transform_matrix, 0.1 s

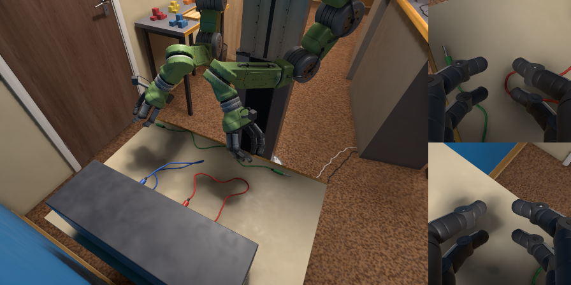R 470 -253 142, 42 -49 -77, -76 -65 0, 25, tips 18 -21 146, 18 21 147, -18 21 147, -18 -21 147. L 430 145 124, 27 57 -77, 91 -42 1, 25, tips 18 21 147, 18 -20 147, -18 -20 147, -18 21 147. Base. Camera 877 272 662, -59 -34 -73, -48 88 -2
right matrix: 0.494 -0.763 0.416 0.470 -0.588 -0.646 -0.486 -0.253 0.640 -0.004 -0.768 0.142; gripper: 0.025; thumb: 0.018 -0.021 0.146; index: 0.018 0.021 0.147; middle: -0.018 0.021 0.147; ring: -0.018 -0.021 0.147
left matrix: 0.319 0.908 0.272 0.430 0.704 -0.419 0.573 0.145 0.634 0.009 -0.773 0.124; gripper: 0.025; thumb: 0.018 0.021 0.147; index: 0.018 -0.020 0.147; middle: -0.018 -0.020 0.147; ring: -0.018 0.021 0.147
base: 0.000 0.000 0.000

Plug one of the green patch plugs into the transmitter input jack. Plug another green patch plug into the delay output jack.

right matrix: 0.346 -0.892 0.291 0.431 -0.687 -0.452 -0.569 -0.261 0.640 -0.003 -0.769 0.125; thumb: 0.018 -0.020 0.146; index: 0.018 0.020 0.146
left matrix: 0.178 0.973 0.145 0.397 0.750 -0.230 0.620 0.184 0.637 -0.001 -0.771 0.105; index: 0.018 -0.021 0.147; ring: -0.018 0.021 0.146
